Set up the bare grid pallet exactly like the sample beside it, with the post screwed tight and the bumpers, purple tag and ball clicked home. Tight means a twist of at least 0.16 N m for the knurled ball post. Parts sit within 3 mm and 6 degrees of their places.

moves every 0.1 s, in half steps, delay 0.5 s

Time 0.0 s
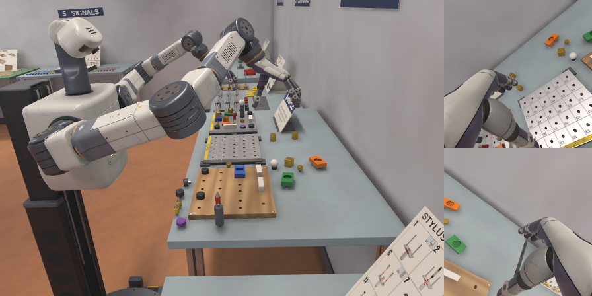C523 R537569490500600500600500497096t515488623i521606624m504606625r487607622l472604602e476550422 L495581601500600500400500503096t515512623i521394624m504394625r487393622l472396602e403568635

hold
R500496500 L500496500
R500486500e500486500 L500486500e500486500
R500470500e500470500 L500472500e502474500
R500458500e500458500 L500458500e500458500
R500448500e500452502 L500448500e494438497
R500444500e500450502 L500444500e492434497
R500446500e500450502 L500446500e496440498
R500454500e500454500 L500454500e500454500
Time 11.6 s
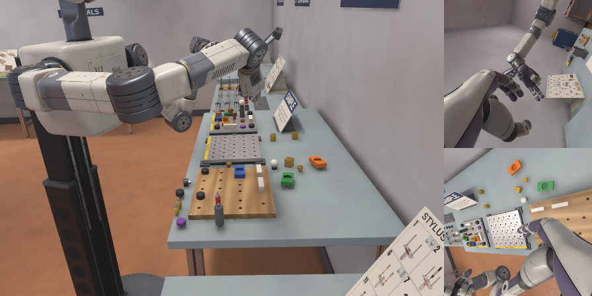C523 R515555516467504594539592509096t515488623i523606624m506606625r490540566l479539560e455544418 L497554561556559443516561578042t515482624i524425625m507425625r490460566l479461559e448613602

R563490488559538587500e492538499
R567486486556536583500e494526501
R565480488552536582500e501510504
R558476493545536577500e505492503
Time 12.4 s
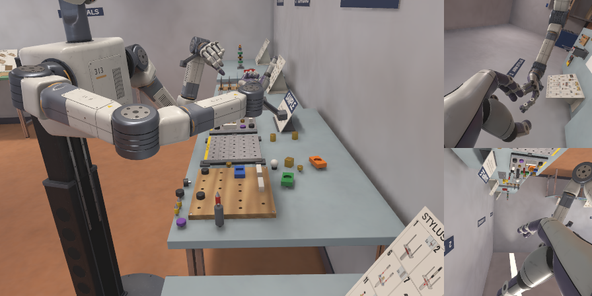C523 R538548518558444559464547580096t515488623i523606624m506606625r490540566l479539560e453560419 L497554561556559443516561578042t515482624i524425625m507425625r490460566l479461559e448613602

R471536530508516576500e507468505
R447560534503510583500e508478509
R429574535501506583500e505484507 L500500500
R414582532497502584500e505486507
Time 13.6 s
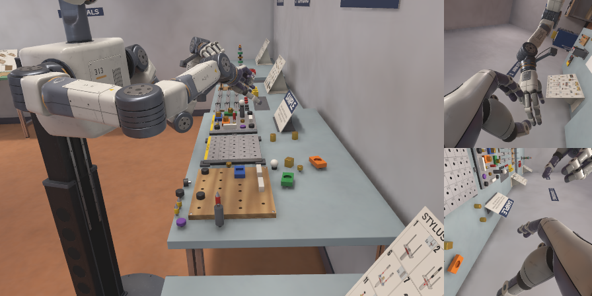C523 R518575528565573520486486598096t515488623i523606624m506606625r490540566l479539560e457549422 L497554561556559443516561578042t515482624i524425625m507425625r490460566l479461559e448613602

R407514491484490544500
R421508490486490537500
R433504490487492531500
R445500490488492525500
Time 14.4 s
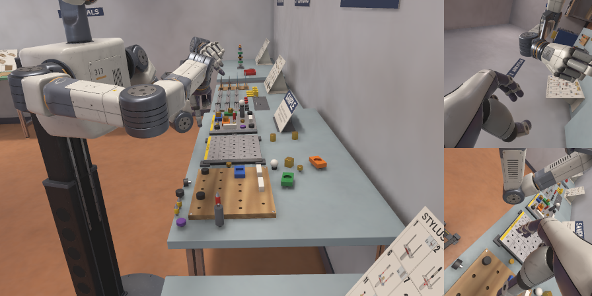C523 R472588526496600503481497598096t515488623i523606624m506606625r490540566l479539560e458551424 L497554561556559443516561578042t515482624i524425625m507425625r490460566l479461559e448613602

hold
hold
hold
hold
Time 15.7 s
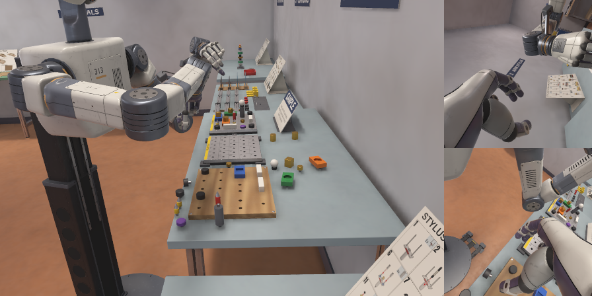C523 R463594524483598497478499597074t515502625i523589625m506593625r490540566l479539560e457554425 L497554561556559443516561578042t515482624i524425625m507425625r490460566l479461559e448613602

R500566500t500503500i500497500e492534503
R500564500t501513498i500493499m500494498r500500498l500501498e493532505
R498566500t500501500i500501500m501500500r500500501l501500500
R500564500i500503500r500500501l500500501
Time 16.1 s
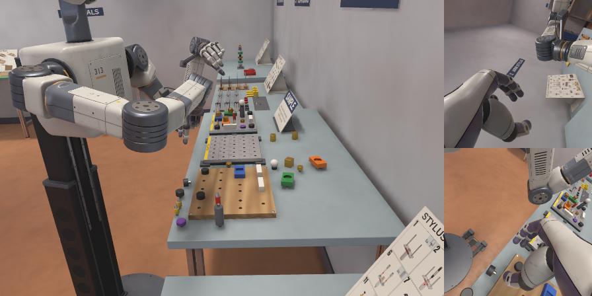C523 R463607524483598496477500597049t515515625i524578625m506580625r490540566l479539560e456561425 L497554561556559443516561578042t515482624i524425625m507425625r490460566l479461559e448613602

R500566500m500502501r500500501l500500501
R500558500
R500550500
R500534500
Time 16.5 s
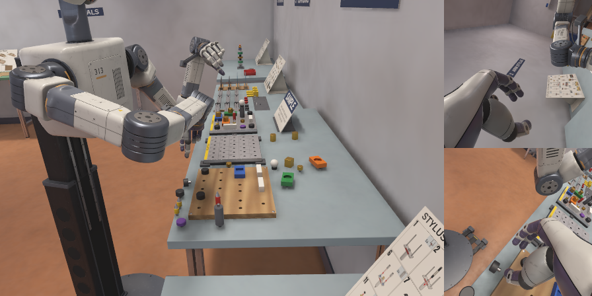C523 R463620524483598495477501597036t516523624i524572625m506574624r490540565l478539559e455568426 L497554561556559443516561578042t515482624i524425625m507425625r490460566l479461559e448613602

R500522500
R500512500
hold
hold
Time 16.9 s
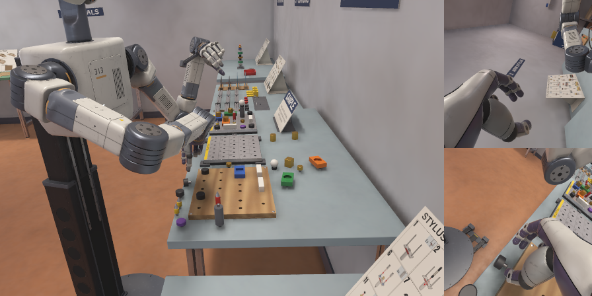C523 R463633524483598495477501597044t515518624i524576625m506576625r490540566l478539560e453575427 L497554561556559443516561578042t515482624i524425625m507425625r490460566l479461559e448613602

hold
R496524499500514500500e492506491
R491546498502528502500t500504500i500496500m500496500e483518483
R489552498502522502500t500507499i500498500m500497499r500500499
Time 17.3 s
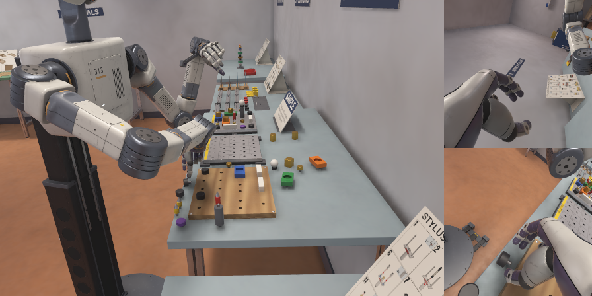C523 R463637524483599496478501597044t515518625i524577625m506576625r490540566l478539560e452576428 L497554561556559443516561578042t515482624i524425625m507425625r490460566l479461559e448613602

R493542497500510500500t500503500i500497500m500497500r500500499
R496522501t500506499i500497499m500497499
Rt500499500i501500500m500501500r500500501
R500500500i500500501m500500501
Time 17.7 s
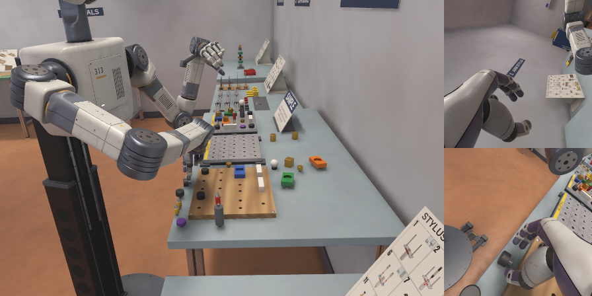C523 R462642524483598497486500599042t515518625i524576625m506575625r490540566l478539560e450578426 L497554561556559443516561578042t515482624i524425625m507425625r490460566l479461559e448613602

Rt500503501i500496501m500495501
Rt500510500i500488500m500488500
R500500500t500503499i500497499m500498499r500500499
Rt501509497i499495498m500497498r500500498l501500498
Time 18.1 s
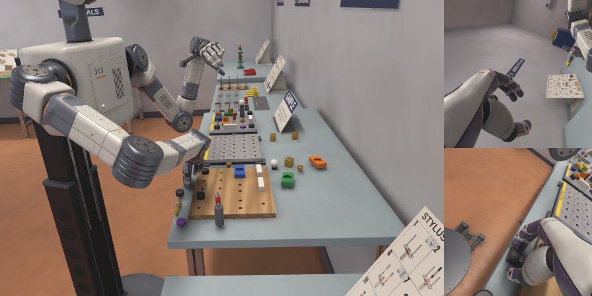C523 R461647524482598498491500600033t515524624i524572625m506572625r490540566l478539560e449581426 L497554561556559443516561578042t515482624i524425625m507425625r490460566l479461559e448613602

Rt502517495i498493498m500494497r500500497
Rt502519495i498490498m500492497r500500497l501500497
Rr500500497
Ri498487496m500493498r500500497l501500498
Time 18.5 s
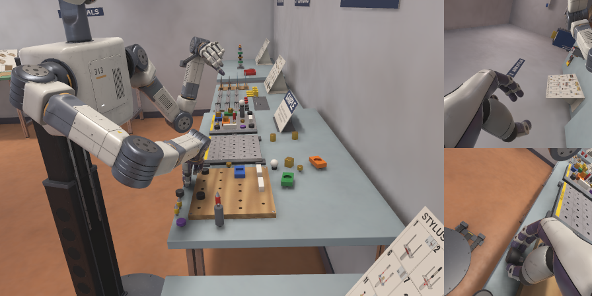C523 R461647523483598498491500600026t515526625i524567626m506566626r490540566l478539560e449581426 L497554561556559443516561578042t515482624i524425625m507425625r490460566l479461559e448613602

Rr500500497l500500498
Rr500500497l500500498
hold
Rt503517495m500497499r500501497l500501498
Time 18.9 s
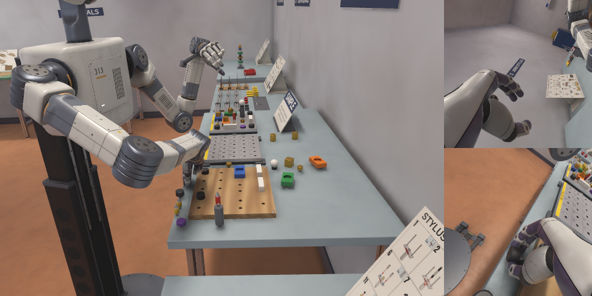C523 R461647523483598498491500600022t515530623i524568626m506565624r490540563l479539556e449581426 L497554561556559443516561578042t515482624i524425625m507425625r490460566l479461559e448613602

R500490500
R500470500
R502444500502502500500r500501499l500501498 L502502498
R504422499504504499500 L502504491
R511408496506508499500e505458473 L505508483
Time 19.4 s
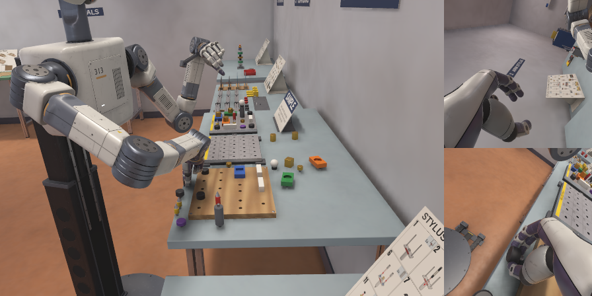C523 R461647523483598498491500600021t514530624i524568625m506562624r490540559l479539554e449581426 L497554561556559443516561578042t515482624i524425625m507425625r490460566l479461559e448613602

R521400490512516498500r499501499l500501500e499454462 L507512474
R528400487518522497500 L511516470
R534412486522526496500 L510518466
R538424485524530498500 L510518466
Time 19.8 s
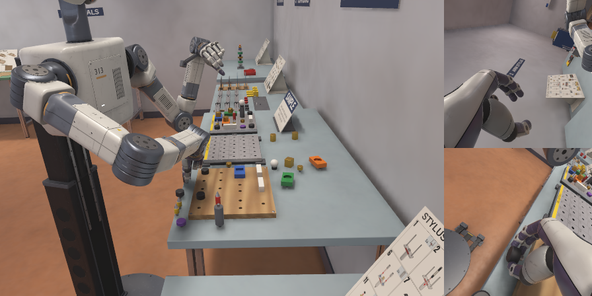C523 R461640524483599499491499600021t514530624i524568625m506562624r490541557l478541552e450576423 L497554561556559443516561578042t515482624i524425625m507425625r490460566l479461559e448613601

R540436485524530500500 L510518466
R540444485525530502500 L512518465
R540452485525528502500 L512518465
R542458484525528504500e472504471 L512518467
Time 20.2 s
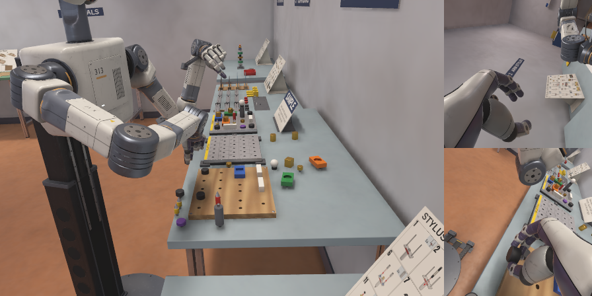C523 R466620522485598510503490599021t514530624i524568625m506562624r490542556l478542551e448569415 L499557556556559443516561578042t515482624i524425625m507425625r490460566l479461559e447615598

R542462484525528505500 L512518467
R544464484527528505500 L510518466
R544468484527528505500 L510518466
R546472483526528507500 L510518466
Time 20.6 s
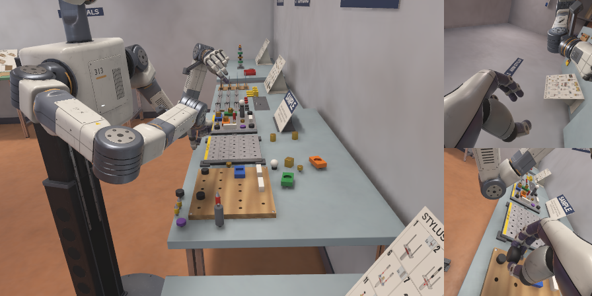C523 R474606520490595530524473593021t514530624i524568625m506562624r490542556l478542551e442569407 L501560548556559443516561578042t515482624i524425625m507425625r490460566l479461559e445618594

R546472485526526509500 L512518465
R548476485528524511500 L512518465e495508472
R550476483528524511500 L512518465
R552478482528524511500 L512518465
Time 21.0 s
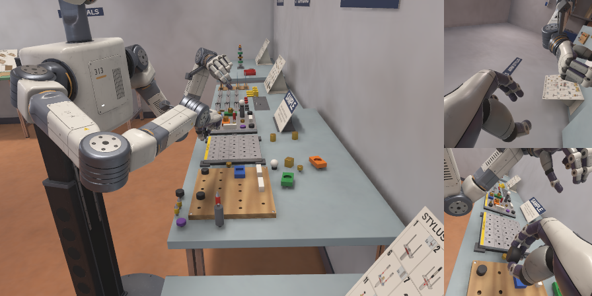C523 R483598517494587548542458580021t514530624i524568625m506562624r490542556l478542551e437572402 L503564542556559443516561578042t515482624i524425625m507425625r490460566l479461559e444619590

R552480482529522513500t504517494i498487496m500498499r500501499 L510518466
R558482481529522515500 L510518466
R563482480529522515500 L512520467
R565484480527518515500 L512518467
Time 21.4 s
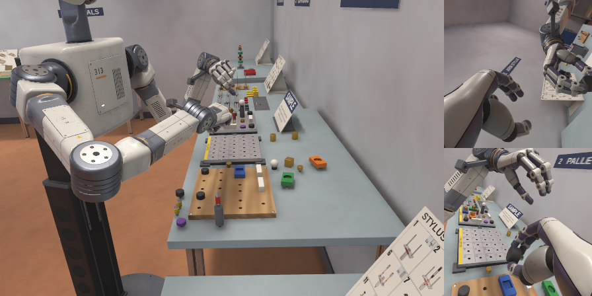C523 R493592515498576565559449562021t514530624i524568625m506562624r490542556l478542551e433576401 L506568534556559442516561578042t515482624i524425625m507425625r490460566l479461559e443621585

R565488480523514514500e509526527 L512518465
R560494483516510509500e511520526 L510516468e496502501
R546496487511506504500e513514524 L509514472e496498513
R529498493505504503500e507510517 L506512479e496498513
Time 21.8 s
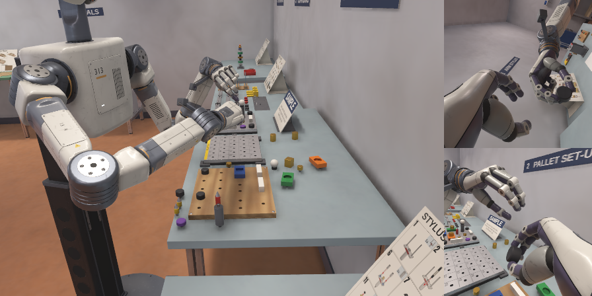C523 R504588512503562578573445541020t515531623i524569625m506563624r490543556l478542551e432582404 L508572527556559443516561578042t515482624i524425625m507425625r490460566l479461559e442622581

Re505502507 L503510485
L502506491
hold
hold
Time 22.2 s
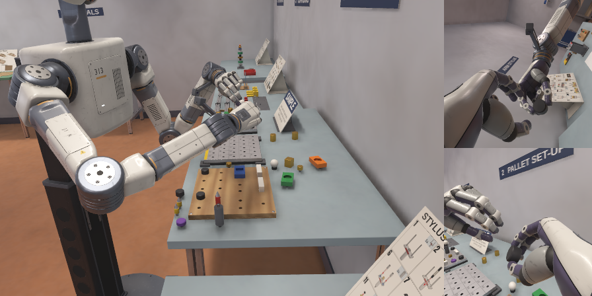C523 R517585508505551586580447527020t515531623i524569625m506563624r490543556l478542551e434587409 L511575520556560443516560578042t515482624i524425625m507425625r490460566l479461559e441622580

Rt503516496i498485496m500498500
hold
L500500498
R500500500 L502500489504496497500
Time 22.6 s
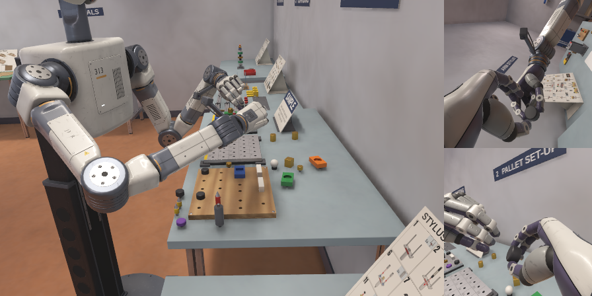C523 R520585508505549587581447525020t515531623i524569625m506563624r490543556l478542551e434587410 L512577518556559443516561578042t515482624i524425625m507425625r490460566l479461559e441623580

L507504482507490495500
L514512475509486494500
L524522473509486494500e499502496
L528524475t500494500i500502500m499503500r500499499e502500500
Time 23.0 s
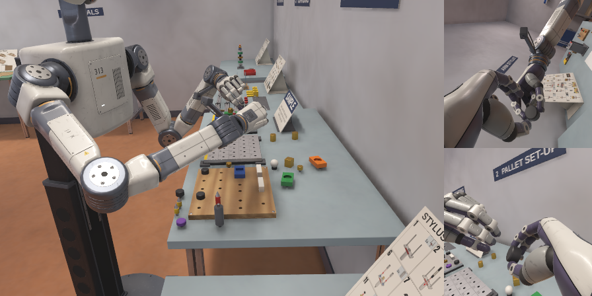C523 R520585508506550587581447525021t515530624i524569625m506563624r490543556l478542551e434587410 L512577518556559443516561578042t515482624i524425625m507425625r490460566l479461559e441623580

L525524481t500497500i500503500r500499500
L514516489t500493499i500504500m500504499r500500499
L505506495t500501500i500499500m500501500r500500501
Li500500501
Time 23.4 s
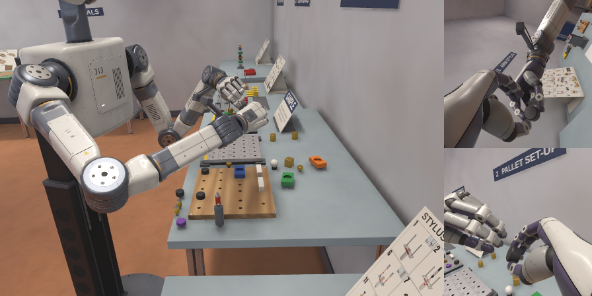C523 R520585508506550587581447525021t515530624i524568625m506563624r490543556l478542551e434587410 L514578514562560450512556582042t515482624i524425625m507425625r490460566l479461559e441623578

Li500506500m500505500
Li500512500m500511500
Lt500494499i500502499m500502499r500500499
Lt500496500i500504500m500503500r500500499
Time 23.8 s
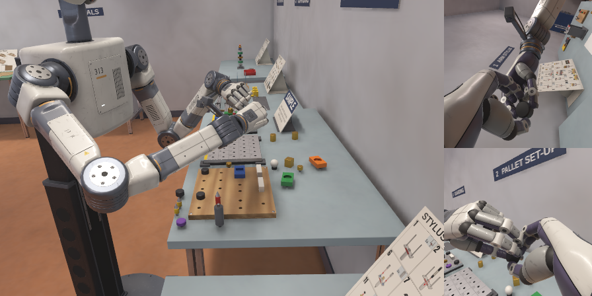C523 R520585508506550587581447525021t515530624i524568625m506563624r490543556l478542551e434587410 L519582511564560452511555583033t515476624i524428625m506428625r490460565l479461559e441623578

Lt500496500
Lt501493499i499507499m500506499r500500499l500500499
Lt501485496i498509497m500508497r500500497l501500497
Lt502482495i498510497m500508497
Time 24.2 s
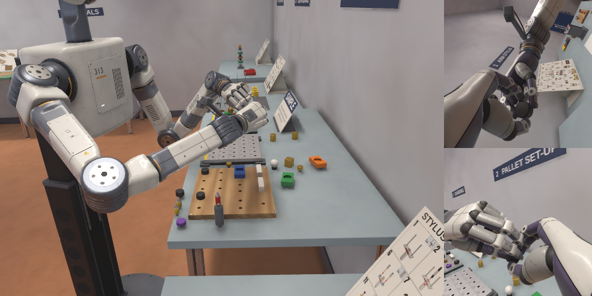C523 R520585508506550587581447525021t515530624i524568626m506563624r490543556l478542551e434587410 L518582511564560452511555583028t515479624i524435626m506435625r490460566l479461559e441623578

Lr500500497l501499497
Lt502481495i499512497m499508497r500500497
L500500500t501487497i499509497m500506498l500500498
Lr500500497l500500498
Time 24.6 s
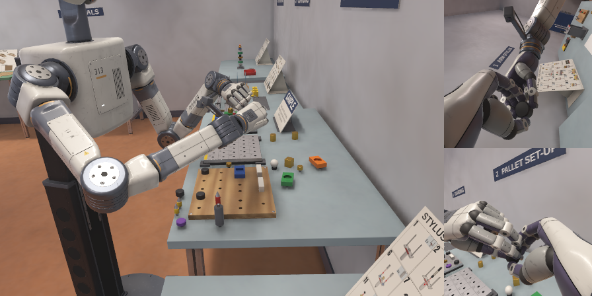C523 R520585508506550587581447525021t515530624i524568626m506563624r490543556l478542551e434587410 L518582511564560452511555583024t515476624i524436626m506437625r490460565l478461559e441623578

Li499508498l500499498
Lr500499497l500499498
Rt502509498i499492498m500499500
Rt501500500i500501500m500499500
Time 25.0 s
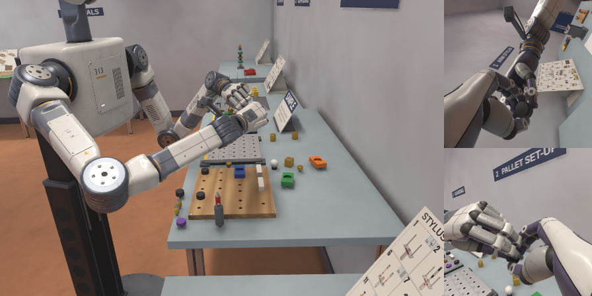C523 R520585508506550587581447525021t515530624i524568625m506563624r490543556l478542551e434587410 L518582511564560452511555583023t515475624i524437626m506438625r490460561l479460555e441623578

Rt500498500i500502500m500502500 Lm499505498r500499499l500499499
Rt500496500i500504500m500505500
Rt500491500i500507500m500510500r500499502l500499501
Rm500511501r500497503l501498505 Lr499499499
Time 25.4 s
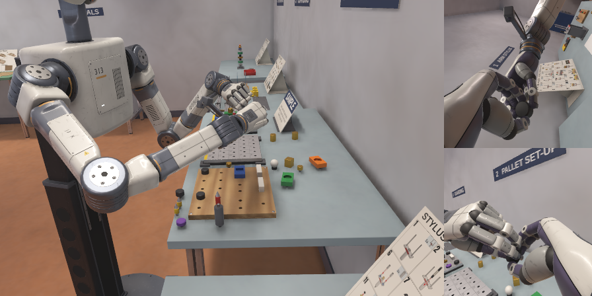C523 R520585508506550587581447525021t514530624i524568625m506563625r490543556l478542551e434587410 L518582511564560452511555583023t515475624i525437626m507438625r490459558l479459552e441623578

Ri500501500m501508501r500498506l500499503
Rt501498500i499498500m501502500r500499504l501499505
Rl501499504
Ri500499500r500500502
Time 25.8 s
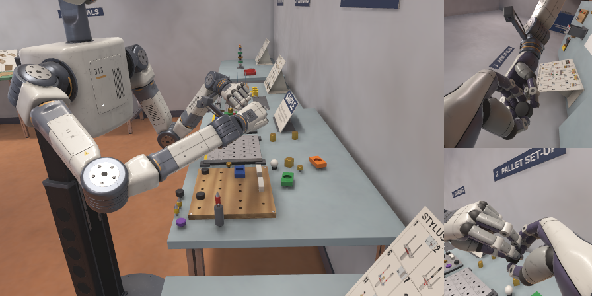C523 R520585508506550587581447525031t514525624i524574626m506568625r490543556l478542551e434587410 L518582511564560452511555583023t515475624i525437626m506438625r490458557l478458551e441623578

Rm500499500r500500502l500500502
Rr500500502
Rr500500502l500500501 Lt502487497i498509497
R500498498r500500502 L498498502
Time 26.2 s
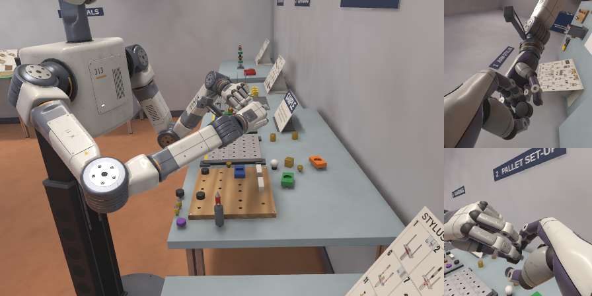C523 R520585508506550587581447525040t515520624i523574626m506575625r490540562l479540557e434587410 L518582511564560452511555583023t515475624i525437626m506438625r490458556l478458551e441623578

R499490482r500500502 L488488510
R495480462 L475478521
R481474440493498497500 L472476536501496508500
R465472429487496496500e465464441 L478484549503492518500
R447476420479496494500 L488500557505488528500
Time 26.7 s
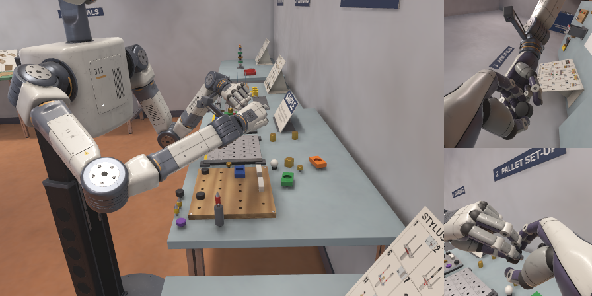C523 R520585508506550587581447525040t515520624i524574626m506574625r490540565l478540559e434587410 L518582511564560452511555583023t515475624i524437626m506438625r490458556l478458551e441623578

R430486419470494493500 L496516558506486533500t502486496e505492526
R420492421466492494500 L499528559508484533500t502487497m500505499e498494525
R417494424466490494500 L495532560508484533500t502484496i498510497m500506498e493494528
R415494424466488494500 L487536561510482535500t502487497i498509497m500505498r500499499e488494533
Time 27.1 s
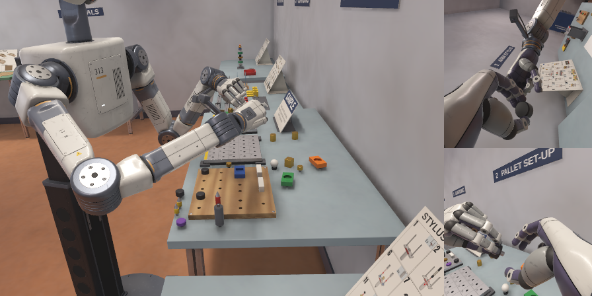C523 R516580497506553585580447528040t515520624i524574626m506574625r490540566l478539559e429583403 L514579518562564454505555584023t515475624i524437626m506438625r490458556l478458551e442622582

R415496426467488496500 L483538562510482535500t502485497i498510497m500506498e482496534
R415498426467490496500 L477544565512480532500t503482496i498511497e474498535
R415500424467488496500 L472548566512480532500t503480495i498512496m500507497
R415500424469488498500 L464552568514480530500
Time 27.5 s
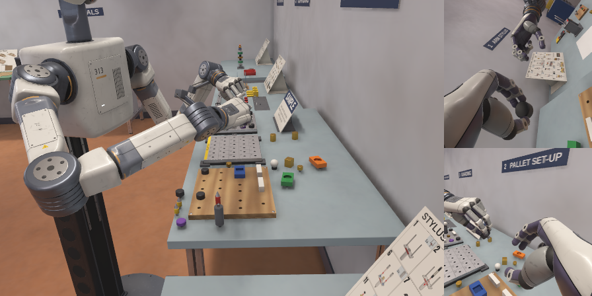C523 R501579480505570571576451543040t515520624i524574626m506574625r490540566l478539559e416572388 L512584530549579463484550585023t515475624i524437626m506438625r490458556l478458551e441621588

R415500426469488498500 L459556566514480530500
R413502426469488500500 L453562568516480530500
R413504426469488500500 L451566566515480528500e427500522
R415504424471488499500 L450572562515482524500t502484496i498511497m500506498e417500511
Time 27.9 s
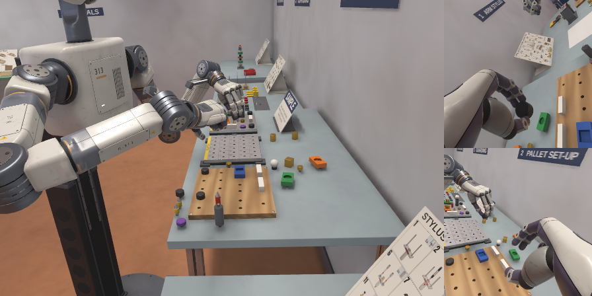C523 R484579464504584553571460558040t515520624i524574626m506574625r490540566l478539559e399563379 L507593544533591475462538585022t515475624i524437626m506438625r490457556l478458551e435620595

R415506424474490501500 L450578558514482522500t502482495i498512496e412500506
R415506424476490500500 L455586551513484518500t502481494m499507497e409496503
R413508425476490502500 L459590544511488516500e411494494
R415508426478490502500 L471586530508492511500e426494487
